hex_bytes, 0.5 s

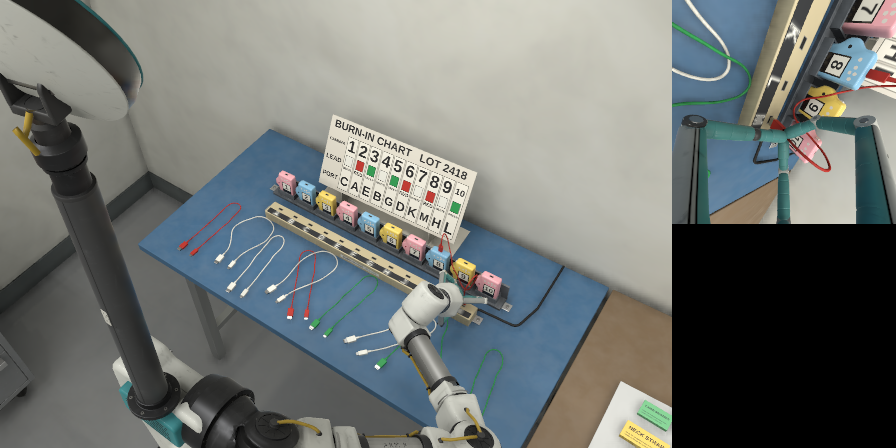R 280 1466 1011, 45 71 53, 50 -70 51, 0, tips 0 -2 165, 7 3 168, -7 3 167. Base. Camera 2300, -3 75 66, 100 4 0

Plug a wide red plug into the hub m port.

80B7DE828800800800FF2800800800800800800800800800800800800
